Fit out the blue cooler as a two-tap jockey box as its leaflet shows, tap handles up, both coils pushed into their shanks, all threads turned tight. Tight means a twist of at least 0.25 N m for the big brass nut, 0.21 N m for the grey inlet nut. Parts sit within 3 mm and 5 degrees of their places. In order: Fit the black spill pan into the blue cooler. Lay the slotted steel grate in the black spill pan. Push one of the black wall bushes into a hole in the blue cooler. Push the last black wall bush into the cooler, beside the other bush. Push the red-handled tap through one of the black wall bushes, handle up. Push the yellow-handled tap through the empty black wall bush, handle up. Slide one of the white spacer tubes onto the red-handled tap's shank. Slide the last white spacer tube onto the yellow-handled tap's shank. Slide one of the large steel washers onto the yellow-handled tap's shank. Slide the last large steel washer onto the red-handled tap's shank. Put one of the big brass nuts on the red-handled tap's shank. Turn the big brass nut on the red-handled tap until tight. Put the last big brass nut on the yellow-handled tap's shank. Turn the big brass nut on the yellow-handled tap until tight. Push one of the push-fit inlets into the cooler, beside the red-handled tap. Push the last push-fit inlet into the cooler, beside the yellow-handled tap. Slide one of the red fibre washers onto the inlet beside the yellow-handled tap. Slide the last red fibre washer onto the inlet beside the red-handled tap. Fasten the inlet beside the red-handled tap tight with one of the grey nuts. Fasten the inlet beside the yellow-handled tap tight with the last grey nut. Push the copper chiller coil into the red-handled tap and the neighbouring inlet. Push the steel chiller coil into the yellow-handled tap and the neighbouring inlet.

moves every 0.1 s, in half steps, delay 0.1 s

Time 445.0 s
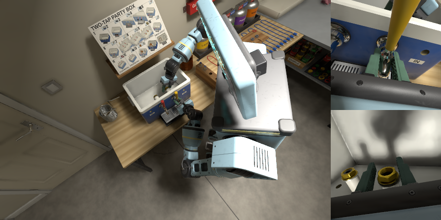C562 R464738413460588475575547547034e542661470 L484730390449534579584500554023e498733273

R498500499496500505466
hold
R501502503508500488500
R505504504520500470500
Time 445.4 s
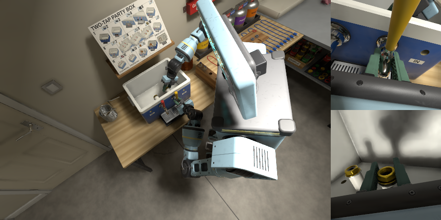C562 R464738413461589475575546547030e542661470 L484730390449534579584500554023e498733273

R508506506531500451500e414462456
R511506509539500439500e393460436
R513502510544500432500e384468416
R513500510545500430500e386484404
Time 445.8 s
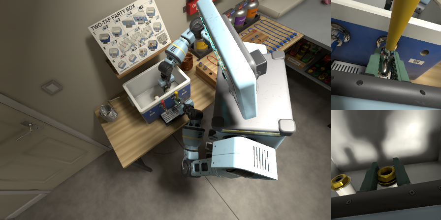C562 R466739414502600500584499553030e521654458 L484730390449534579584499554023e498733273

R512496508543500436500e400498401
R512494508537500442500e418512405
R508494506527500460500
R504496502514500480500
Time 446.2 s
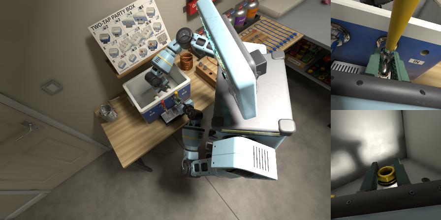C562 R469738416542587526573450546030e504655440 L484730390449534579584499554023e498732273

R502498501502500495512
hold
hold
hold
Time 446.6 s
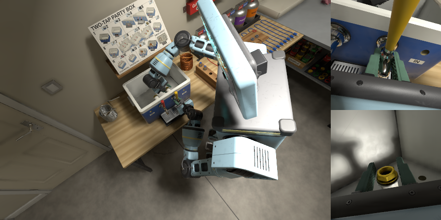C562 R469738416543586526573450546042e503656438 L484730390450534579584500554023e498732272

R498502499493500510500
R495506498481500531500
R489506495469500549500
R487504494461500561500
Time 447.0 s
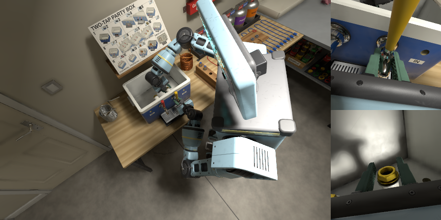C562 R467739415524596515581472551042e511654448 L484730390450534579584500554023e498732272

R486502492457500566500e604502596
R484500491456500568500
R486496492459500565500
R488494492463500558500
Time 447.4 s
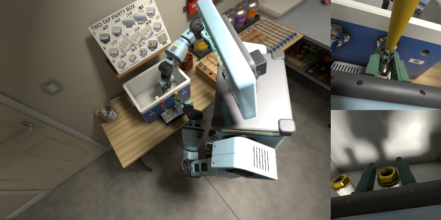C562 R464739413476596485581529551042e533657466 L484730390450534579584500554023e498733272

R494494495473500540460
R497498497486500520460
R498500499497500507468
hold
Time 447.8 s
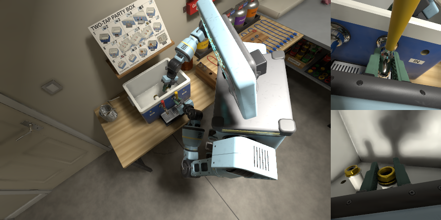C562 R464738413458587473573550546030e543661471 L484730390449534579584500554023e498733273

R502502501508500488500
R505504504519500467500
R508506506531500451500
R510506507541502440500e393460436
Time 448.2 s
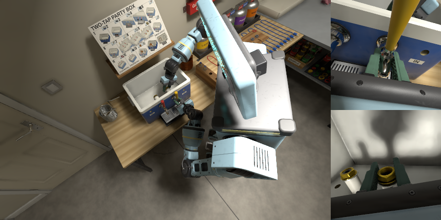C562 R465739413477596485581527551030e533658466 L484730390449534579584499554023e498733273

R514504508544502432500e384466416
R514500508545502430500e386482402
R514496508543500436500e400498401
R512494508537500442500e418510405
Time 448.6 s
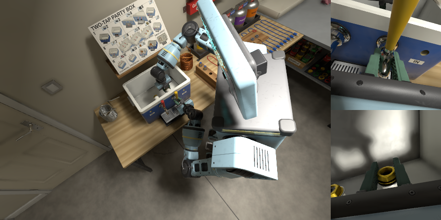C562 R468739415526595515580470551030e510653447 L484730390449534579584499554023e498733273

R509494504527500460500
R504496502513500482500
R503498499502500495512
R501500498501500498500
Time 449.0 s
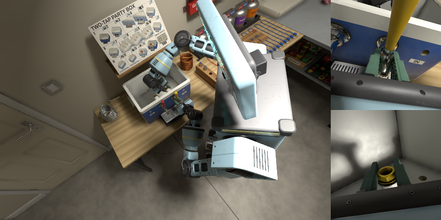C562 R469738416543587526573450546037e503655438 L484730390450534579584499554023e498732272

hold
hold
R497502501492500512500
R494504499480500530500
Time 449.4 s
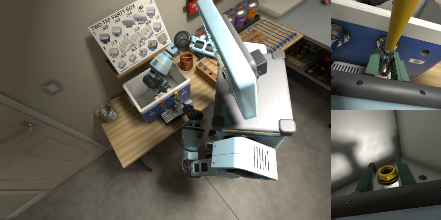C562 R468738415537590523576456548042e504655440 L484730390450534579584499554023e498732272

R490504498469500549500
R488504492461500561500
R486502492458500567500e604504596
R484500491456500568500e610516586
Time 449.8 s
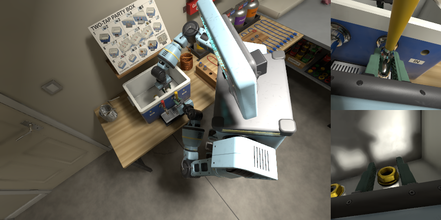C562 R465739414493600496584508553042e522654458 L484730390450534579584500554023e498732272

R486496492457500564500
R490494493463500558500
R494496495473500540460
R497498497487500518460
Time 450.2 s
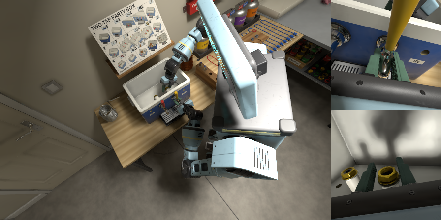C562 R464738413461588474575547547034e541660470 L484730390449534579584500554023e498732272

R498500499498500505466
R498500499499500502500
R502502501507500490500
R505504504520500470500
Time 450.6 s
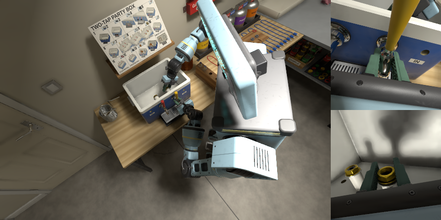C562 R464738413464590476576544548030e542660470 L484730390449534579584500554023e498732273

R508506506532500449500
R510506507539502439500
R513504510544502432500e384466416
R513500510545500430500
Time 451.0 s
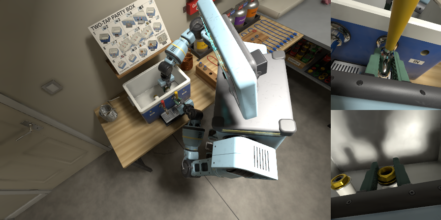C562 R466739414502600500584499553030e521654458 L484730390449534579584499554023e498733273

R514496508543500436500
R512494508538500445500
R509494504527500460500
R504496502514500480500
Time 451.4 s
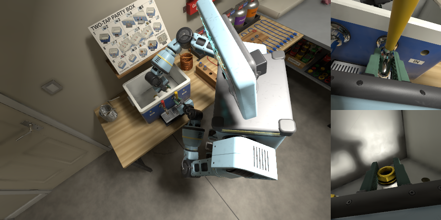C562 R469738416541588525574452547030e504655440 L484730390449534579584499554023e498733273

hold
hold
hold
hold
R501500498501500498512
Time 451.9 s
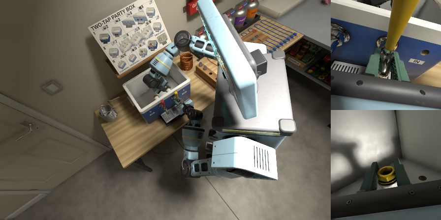C562 R469738416543587527573450546030e503656438 L484730390450534579584499554023e498732272

hold
hold
hold
R498502499492500512500
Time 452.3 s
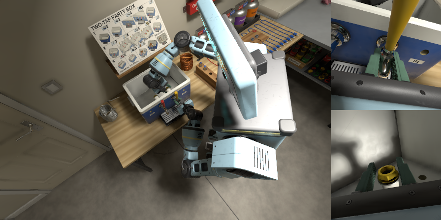C562 R469738416543586527573449546042e503656438 L484730390450534579584499554023e498732272

R494504499479500532500
R490506498469500549500e566480581
R486506496461500561500e587486593
R484504493457500566500
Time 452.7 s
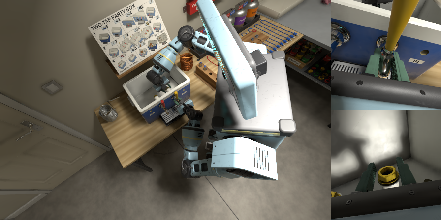C562 R467739415518598511583478552042e516653453 L484730390450534579584499554023e498732272

R484498491456500568500
R486496492459500565500
R488496492463500558500
R492496494473498540460
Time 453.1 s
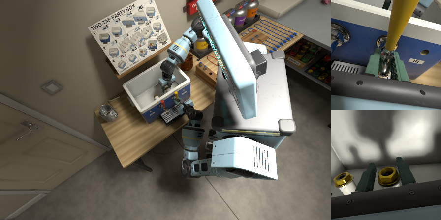C562 R464738413466592478578540549042e538659469 L484730390450534579584500554023e498733272

R495498498486500520460
R498500499497500507465
R498500499
R501502503508500488500
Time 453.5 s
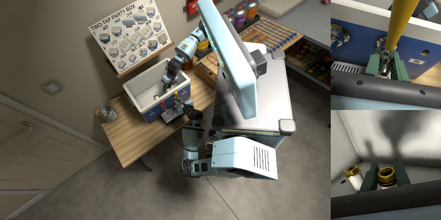C562 R463738412458587473573550546030e543661471 L484730390449534579584500554023e498733273

R505504504521502468500
R508506506531502451500e413462454
R509506509539502439500e394460434
R513502510544502432500e384468416
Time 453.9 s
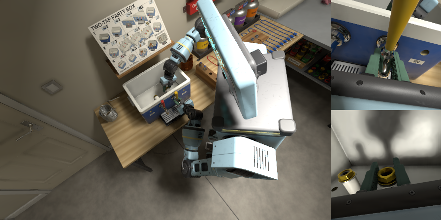C562 R465739413483598488583521552030e527655462 L484730390449534579584500554023e498732273

R513500510546502433500e386484404
R512496508543502436500e400500401
R510494507537502442500e417512403
R507494503527500460500
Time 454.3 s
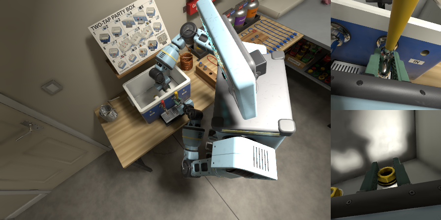C562 R468739415531593519579464550030e506654442 L484730390449534579584499554023e498733273

R502496501513500482500
R500498500504500495512
hold
hold
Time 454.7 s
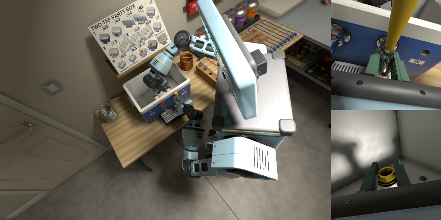C562 R469738416542587527573450547040e503655438 L484730390449534579584500554023e498732272

hold
R500502500493502510500
R495506498480500530500
R490506498469500549500
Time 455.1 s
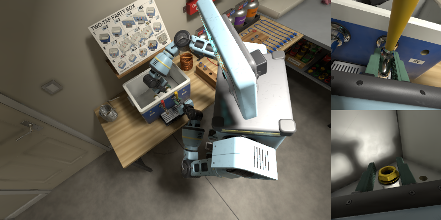C562 R468738415537590523576456548042e506654443 L484730390450534579584499554023e498732272

R489504495461500561500
R486502492457500566500
R484500491456500568500e610518587
R486498492457500564500e606526571
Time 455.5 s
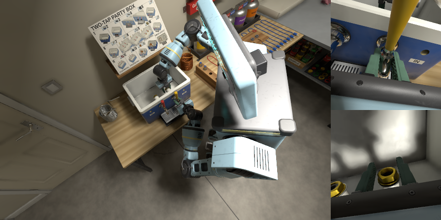C562 R465739414493600496584508553042e527655463 L484730390450534579584500554023e498733272

R489494491463500558500
R492494494475500541460
R499500497486500520460
R498500499495500506467
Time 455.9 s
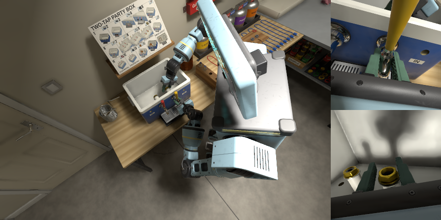C562 R464738412458587474574549546030e542660470 L484730390450534579584500554023e498732272

hold
R502502501508500488500
R505504504519500467500
R508506506531500451500
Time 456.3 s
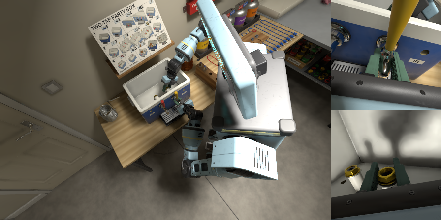C562 R464738413463590477576543548030e537658468 L484730390449534579584500554023e498733273

R512504508539500439500
R513502510544502432500
R513500510545502430500
R512496508541500435500e399496399
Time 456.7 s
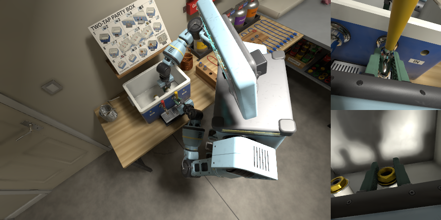C562 R467739414508600505584491553030e515653452 L484730390449534579584499554023e498733273

R510494507537500442500e417506403
R507494503528502458500
hold
R501498498502500495512
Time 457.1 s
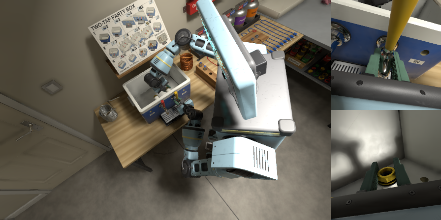C562 R469738416542587527573450547030e503655438 L484730390449534579584499554023e498733273

hold
hold
hold
R497502501492502512500
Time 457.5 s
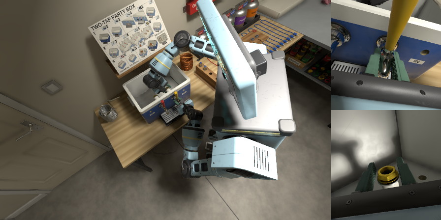C562 R469738415543586527573449547042e502655437 L484730390450534579584500554023e498733272

R494504499481500533500
R490504498469500549500
R489504495461500561500
R486502492457500566500e604502596
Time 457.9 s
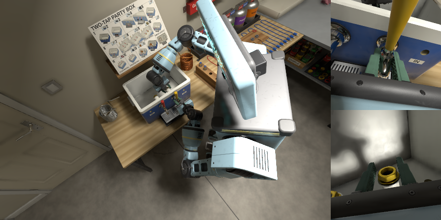C562 R467739415512599507584486553042e516653453 L484730390450534579584500554023e498733272

R484500491456500568500
R486498492457500564500
R490496493463500558500
R492496494475500541460
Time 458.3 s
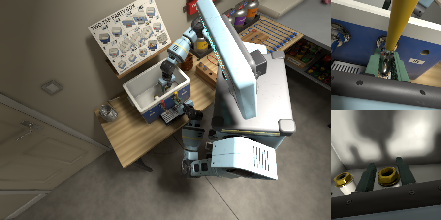C562 R464738413466591478577540549042e538658469 L484730390450534579584500554023e498733272

R497498497486500520460
R498500499496500505462
hold
R500502500508500488500
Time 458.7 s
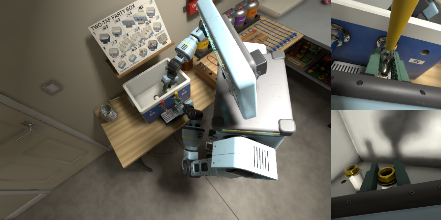C562 R464738412458587473574550546030e542660471 L484730390449534579584499554023e498733273

R505504504520500470500
R508506506531500451500e415460455
R511504509539502439500
R513502510544502432500
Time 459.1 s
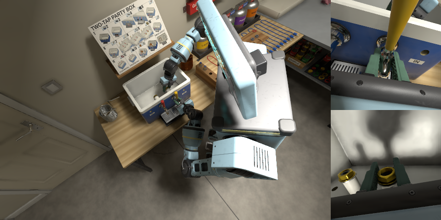C562 R465739414489599492584514553030e527654462 L484730390449534579584499554023e498733273

R513500510545502430500
R512496508543500436500
R510494507537500442500
R507494503527502460500e444512426
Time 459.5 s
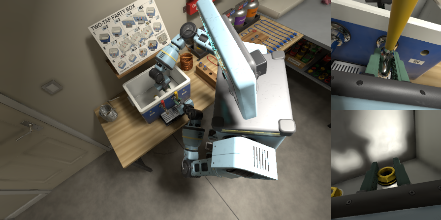C562 R468739415530593519579464550030e506654442 L484730390449534579584499554023e498733273

R504496502514502480500
hold
hold
R501498498500500500512
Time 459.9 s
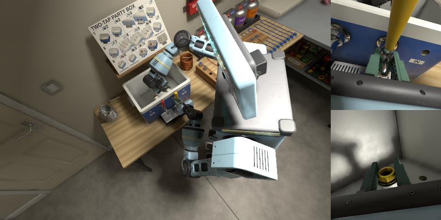C562 R469738416542587527573450546030e503654438 L484730390450534579584500554023e498732272

hold
hold
hold
R499502502497500501500
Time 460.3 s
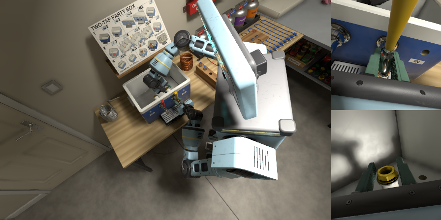C562 R469738415542587527573450546042e503654438 L484730390450534579584500554023e498732272

R496504500486500520500
R491506496475500541500
R489504495463500556500
R487504494457500564500e596496597
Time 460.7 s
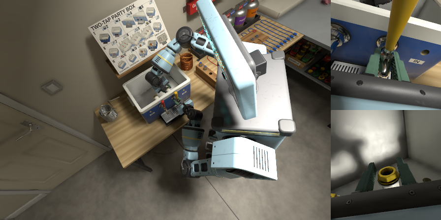C562 R467739415518598511582478552042e513652450 L484730390450534579584500554023e498732272

R485502493456500568500
R484498491458500567500
R487494490461500561500
R490494493466500550460
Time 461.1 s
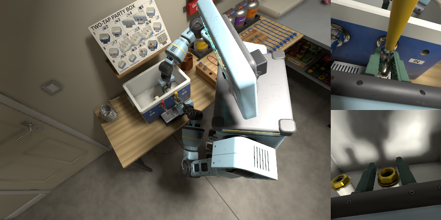C562 R464739413476596485581529551042e535657467 L484730390450534579584500554023e498732272

R495498498479500532460
R498500499492500512460
hold
R500500500502500496500
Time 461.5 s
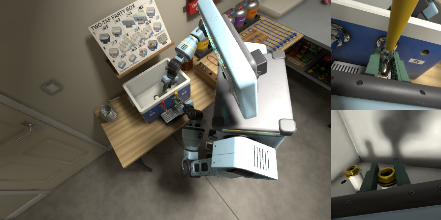C562 R463738412458587473573550546030e542660471 L484730390449534579584500554023e498733273

R504502502514500480500
R507504503525500459500
R510506507536500441500e402456444
R512504508542502433500
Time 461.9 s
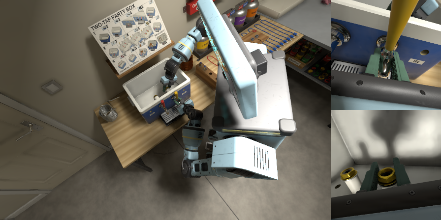C562 R465739413483598488582521552030e530654464 L484730390449534579584499554023e498733273

R514500508544502432500
R514496508544502432500
R513494506542502438500
R509494504534502450500
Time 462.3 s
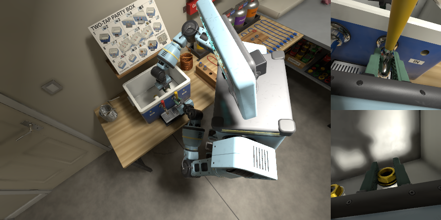C562 R468739415531593519579464550030e508653444 L484730390449534579584499554023e498733273

R506494501519500469500
R503496499507500490512
hold
hold
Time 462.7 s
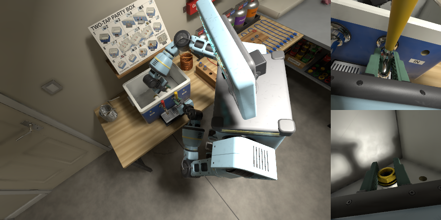C562 R469738416542587527573450546042e503654438 L484730390450534579584499554023e498733273

R500502500
R500502500497500501500e502494501
R496504498486500520500e523484531
R490504498475500541500
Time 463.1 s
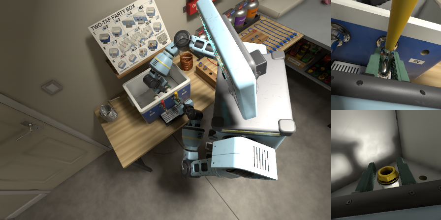C562 R468738415537590523576456548042e505653440 L484730390450534579584499554023e498732273

R488504497463500556500
R488504492457500564500
R486500492456500568500
R484498491457500566500e610524581
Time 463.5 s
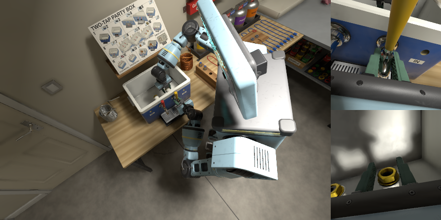C562 R466739414493600495584508553042e524653460 L484730390450534579584500554023e498732272

R486496492461500561500e601530564
R490496493468500551460
R495498496480500530460
R498498499492500512463
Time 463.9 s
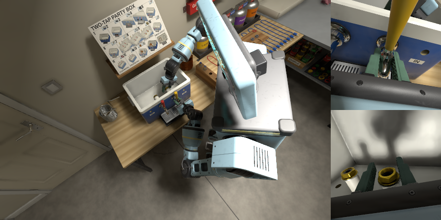C562 R464738412460588475575547547031e541659470 L484730390450534579584500554023e498733272

R498498499
R500500500502500496500
R504502502512500479500
R506504505525500459500
